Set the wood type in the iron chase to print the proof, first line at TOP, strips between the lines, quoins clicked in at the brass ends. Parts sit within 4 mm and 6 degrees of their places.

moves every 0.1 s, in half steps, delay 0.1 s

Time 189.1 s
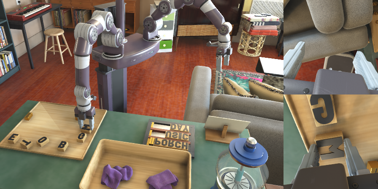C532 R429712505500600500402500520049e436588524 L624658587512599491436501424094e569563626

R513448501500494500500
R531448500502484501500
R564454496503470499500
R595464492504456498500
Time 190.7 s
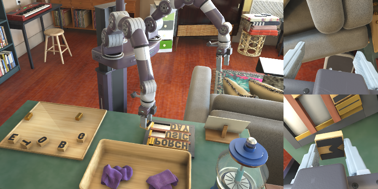C532 R511697498500600509456508410049e490582528 L624658587512599491436501424094e569563626

R581522495500464493500
R559526497500472496500
R533528497500484496500
R512524500
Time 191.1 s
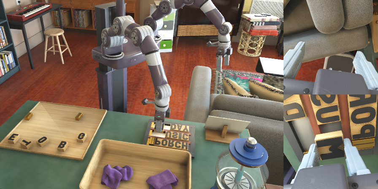C532 R526702497501599510480510403049e499590528 L624658587512599490436501424094e569563626

R502514501
hold
hold
hold
R500510500
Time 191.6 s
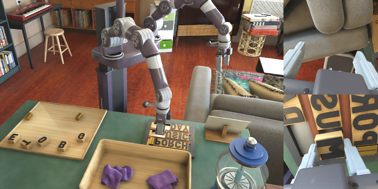C532 R527704497502599510481510402049e500594528 L624658587512599490436501424094e569563626

R501522498
R499518497
R498508496497498501500
R498510499487500501500
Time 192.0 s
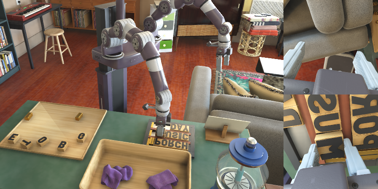C532 R527708496502599510481510402049e501597527 L624658587512599490436500424094e569563626

R501520503479500503500
R503516502485500502500
R504508500494500501500
hold
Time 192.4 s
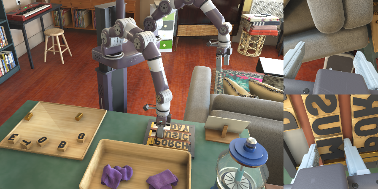C532 R528711496500600500481500402049e503598529 L624658587512599490436500424094e569563626

hold
R499498502
hold
R499498502500500500510
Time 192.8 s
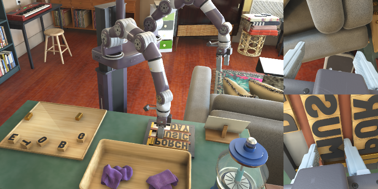C532 R528712496500600500481500402049e503598529 L624658587512599490436500424094e569563626

hold
hold
hold
R499494502
R499478502
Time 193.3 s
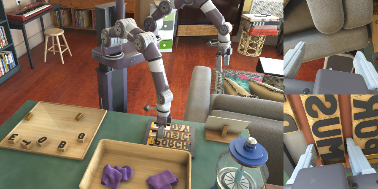C532 R528712496500600500481500402059e503598529 L624658587512599490436500424094e569563626

R494460501500500500505
R471454498500502500500
R442456494500504500500
R409464490500506500500
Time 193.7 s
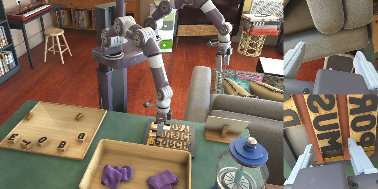C532 R524704496500600500480500402064e499589529 L624658587512599490436500424094e569563626

R384470488500508500500
R373478488502508501500
R371482487501508503500
R371486487501510503500
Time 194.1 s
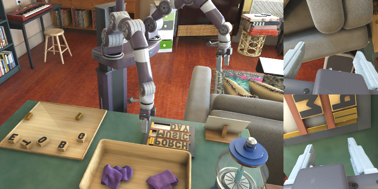C532 R504699493501600500475500403064e487583527 L624658587512599490436500424094e569563626

R371490487499510502500
R369492485499510502500
R369492485501510503500
R368494487501510503500
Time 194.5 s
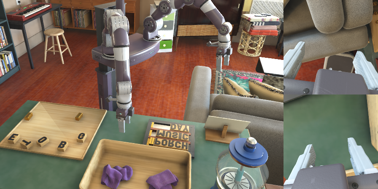C532 R477697490501600499469500405064e470579524 L624658587512599490436500424094e569563626

R368496487499508502500
R369498485499508502500
R369498485501510503500
R369498485501510503500
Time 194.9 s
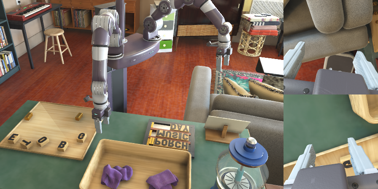C532 R450696487501600499463500407064e453579523 L624658587512599490436500424094e569563626

R368500487499510502500
R369502485499510502500
R369504485501508503500
R369506485501508503500
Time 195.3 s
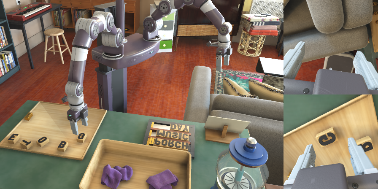C532 R419696483501600500455500411064e432585523 L624658587512599491436501424094e569563626

R371508487499510502500
R374510489499510502500
R379514489498508503500
R398518489498506503500
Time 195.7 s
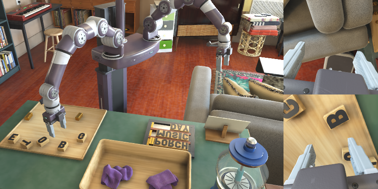C532 R396698481501600500450501413064e421593524 L624658587512599491436501424094e569563626

R420520492499506502500
R450520497
R477518499
R492510502
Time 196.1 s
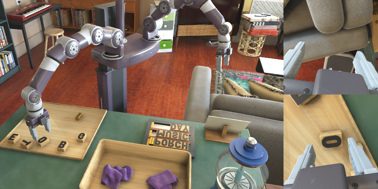C532 R379702479501600500447501415064e412606525 L624658587512599491436501424094e569563626

hold
R499498502
hold
hold
hold
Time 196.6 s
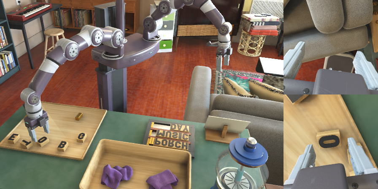C532 R378704479500600500447500415064e412608525 L624658587512599491436501424094e569563626

R501516506500504500496
R501534510499506502500
R501536510
R500526504500502500500
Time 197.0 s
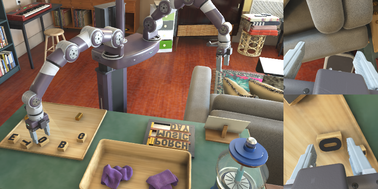C532 R378709480500600500444499417060e412611525 L624658587512599491436501424094e569563626

R501516503
R501508503
hold
hold
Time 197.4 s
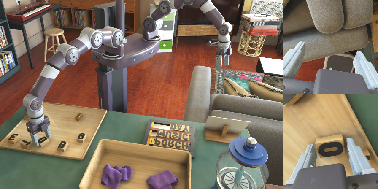C532 R378712480500600500444500417060e412614524 L624658587512599491436501424094e569563626

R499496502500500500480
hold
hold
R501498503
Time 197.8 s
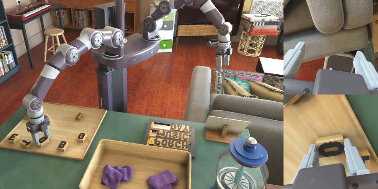C532 R378712479500600500444500417049e412614524 L624658587512599491436501424094e569563626

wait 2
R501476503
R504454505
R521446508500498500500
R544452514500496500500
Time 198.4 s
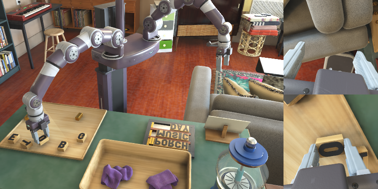C532 R378708480500600500444500417049e412609525 L624658587512599491436501424094e569563626

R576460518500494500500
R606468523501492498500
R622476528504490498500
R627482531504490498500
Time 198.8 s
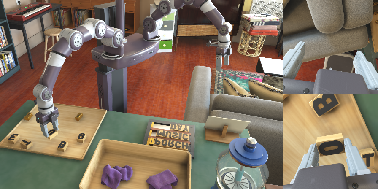C532 R393700483499600499448499415041e420593525 L624658587512599491436501424094e569563626

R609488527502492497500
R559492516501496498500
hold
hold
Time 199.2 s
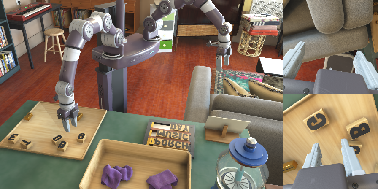C532 R414697487499600500452500412040e431584525 L624658587512599491436501424094e569563626

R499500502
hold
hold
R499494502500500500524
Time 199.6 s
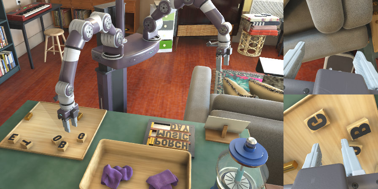C532 R414697487500600501452501412040e431584525 L624658587512599491435501424094e569563626

R486482500500504500500
R469470497500510500500
R440480490498520499500
R419502486498528499500
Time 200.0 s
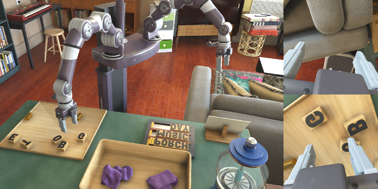C532 R411694486500600501449501414064e430583525 L624658587512599491436501424094e569563626

R427532489498526499500
R450550492499516502500
R476546497499508502500
R493530500
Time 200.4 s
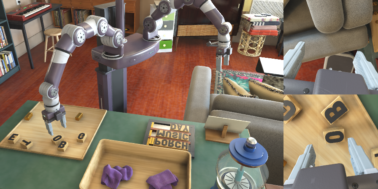C532 R397699484501600500436501423064e421592525 L624658587512599491436501424094e569563626

R499512502
hold
hold
hold
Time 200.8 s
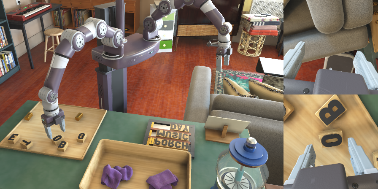C532 R396704483500600500435500424064e420596524 L624658587512599491436501424094e569563626

R499518502499500502496
R498534499499502502500
R500536500
R499528502
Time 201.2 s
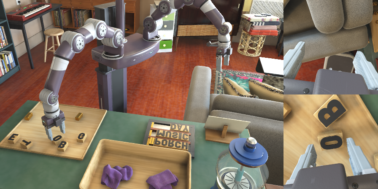C532 R396707483500600500434500425060e420599523 L624658587512599491436501424094e569563626

R498516503
R500506504500500500480
hold
hold
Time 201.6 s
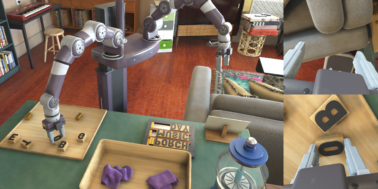C532 R395712483500600500434500425049e420603523 L624658587512599491436501424094e569563626

hold
R499496502
R499478502
R502456501
R517448506500508500500
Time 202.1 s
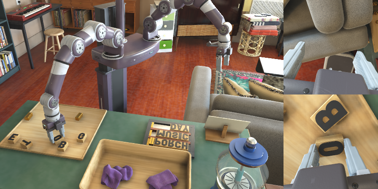C532 R395711483499600500434500425049e420602523 L624658587512599491436501424094e569563626

R537454512500520500500
R569462518501536498500
R598468522501552498500
R618476528503562499500
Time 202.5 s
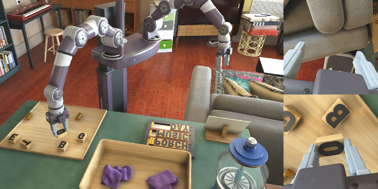C532 R406700485499600499421499439049e428587524 L624658587512599491436501424094e569563626

R627480528504566498500
R628484530502568497500
R630488531501570498500
R631492533503570499500
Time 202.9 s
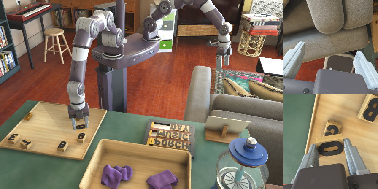C532 R432697490499600501401499483049e444579525 L624658587512599491436501424094e569563626

R632492532503568499500
R630494531501568498500
R630496531501570498500
R630498531501570498500
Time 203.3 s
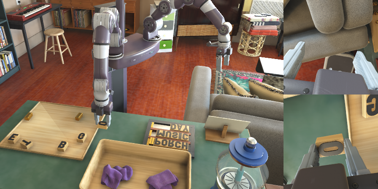C532 R456696495499600502404498526049e457576526 L624658587512599491436501424094e569563626

R630498531501568498500
R632500532501568498500
R630502531503570499500
R630504531503570499500
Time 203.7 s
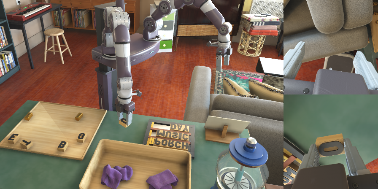C532 R483696501499600502428498570049e476576529 L624658587512599491436501424094e569563626

R629506528501568498500
R630508531501568498500
R627510528503568499500
R616512526502562501500
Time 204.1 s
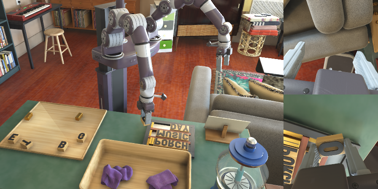C532 R514697507500600504477496597049e497580534 L624658587512599491436501424094e569563626

R603514525500554500500
R581518521501544498500
R561522515501534498500
R535524508500520500500
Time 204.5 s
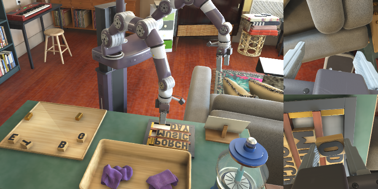C532 R532700511500600505510495599049e506585537 L625658587512599490436501424094e569563626

R514524504
R502514501
hold
hold
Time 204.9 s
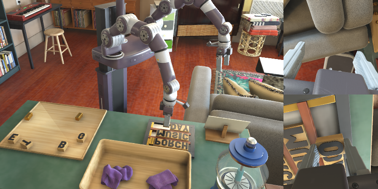C532 R537705512500600505519495598049e509590538 L624658587512599490436500424094e569563626

hold
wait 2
R498498499
hold
hold
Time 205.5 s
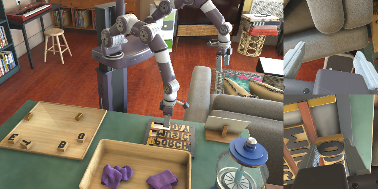C532 R537705512500600505519495598049e509590537 L624658587512599490436500424094e569563626

hold
R499512502501502498500
R502522501
R501518498
R499506497498500499500
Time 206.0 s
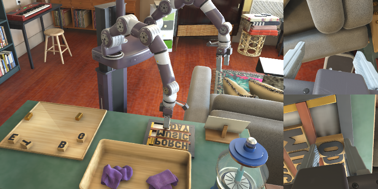C532 R537708512501600505520494598049e509593537 L624658587512599490436500424094e569563626

R498510499493500500500
R499518502490500501500
R502516501493500500500
R504508500
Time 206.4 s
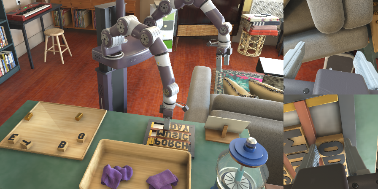C532 R537711512501600501520499598049e511595537 L624658587512599490436500424094e569563626

hold
hold
hold
R499500502500500500510
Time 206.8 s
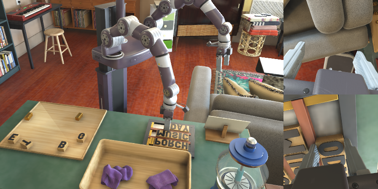C532 R538712512501600500520499598049e511596537 L624658587512599490436500424094e569563626

hold
hold
hold
R499496502
R499474502
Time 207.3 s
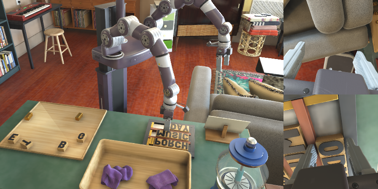C532 R538712512501600500520500598059e511596538 L624658587512599490436500424094e569563626

R499454502
R497450501
R497462501
R499480502
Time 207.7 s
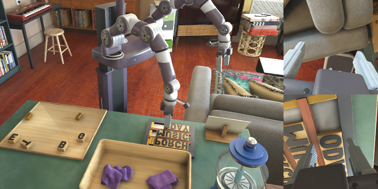C532 R538704512501600500520500598059e509588539 L624658587512599490436500424094e569563626

hold
hold
hold
B499499500
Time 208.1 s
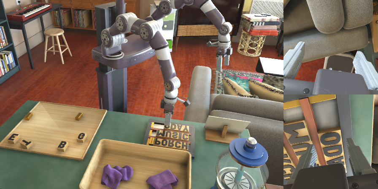C532 R538702512501600501520499598059e509588539 L624658587512599491436500424094e569563626

B492495500
B480489500
B467481500
R489494502 B457475500
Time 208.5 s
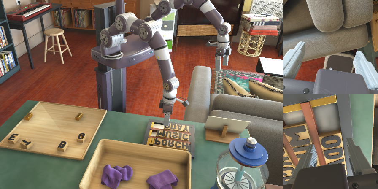C532 R535703512500600501520499598059e505588540 L622659588511599491436500424094e564562627

B453472500
B455473500
B462478500
B473485500
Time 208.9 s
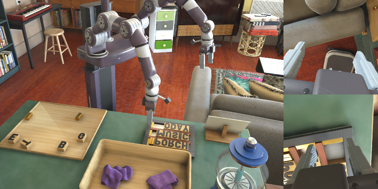C532 R512702516501600500520499598059e484588543 L598657592512599490435501424094e543562630

B487493500
hold
hold
hold
